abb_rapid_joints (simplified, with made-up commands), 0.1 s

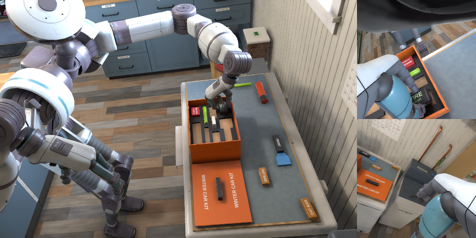R joints 16 76 62 129 91 -107 27, 426 -503 418, 0 -1 -100, 100 0 0, 119, tips 21 -14 152, 30 130 154, 6 130 155. L joints 115 33 -89 91 109 -100 -106, 690 113 126, 22 12 -97, 95 21 24, 15, tips 22 -34 153, 23 -83 154, 9 -56 78. Torso joints 440. Base. Camera 801 -865 1018, -22 69 -69, 97 19 -13
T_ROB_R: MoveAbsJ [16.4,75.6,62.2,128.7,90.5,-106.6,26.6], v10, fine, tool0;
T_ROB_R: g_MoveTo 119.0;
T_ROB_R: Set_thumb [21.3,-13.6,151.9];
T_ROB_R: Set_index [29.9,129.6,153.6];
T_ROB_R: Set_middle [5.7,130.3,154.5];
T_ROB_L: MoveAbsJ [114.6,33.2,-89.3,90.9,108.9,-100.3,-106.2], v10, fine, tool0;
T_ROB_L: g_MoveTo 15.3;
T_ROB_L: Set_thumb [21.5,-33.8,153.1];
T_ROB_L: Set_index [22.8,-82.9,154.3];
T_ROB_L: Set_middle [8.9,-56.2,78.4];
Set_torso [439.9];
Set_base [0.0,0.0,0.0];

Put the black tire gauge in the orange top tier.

T_ROB_R: MoveAbsJ [16.4,75.7,62.2,128.8,90.6,-106.5,26.7], v10, fine, tool0;
T_ROB_R: Set_thumb [21.2,-13.5,151.9];
T_ROB_R: Set_index [30.0,129.5,153.6];
T_ROB_L: MoveAbsJ [114.0,34.2,-88.3,91.6,109.2,-99.2,-107.1], v40, fine, tool0;
T_ROB_L: g_MoveTo 0.4;
T_ROB_L: Set_thumb [22.4,-45.4,150.3];
T_ROB_L: Set_index [24.7,-72.7,152.4];
T_ROB_L: Set_middle [8.9,-56.2,78.3];
